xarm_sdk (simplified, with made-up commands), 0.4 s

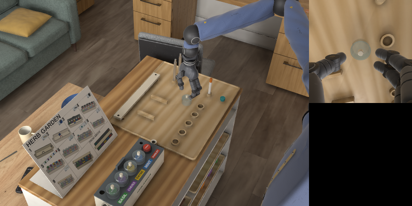R 742 -450 94, -1 0 -100, -95 32 1, 60, tips 0 -42 177, 15 41 178, -15 41 178. Base. Camera 131 930 1407, 37 -63 -68, -86 -51 0
arm.set_servo_cartesian([741.9, -449.8, 93.8, 179.6, 0.1, -108.9])
arm.set_gripper_position(337)
arm.move_thumb(0.0, -42.1, 176.6)
arm.move_index(15.2, 40.7, 178.2)
arm.move_middle(-15.2, 41.0, 178.1)
base.move(0.0, 0.0, 0.0)

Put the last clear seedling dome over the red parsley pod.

arm.set_servo_cartesian([742.4, -452.2, 92.5, 179.8, -0.2, -109.0])
arm.set_gripper_position(340)
arm.move_thumb(0.0, -43.1, 176.7)
arm.move_index(15.2, 41.1, 178.3)
arm.move_middle(-15.2, 40.7, 178.2)
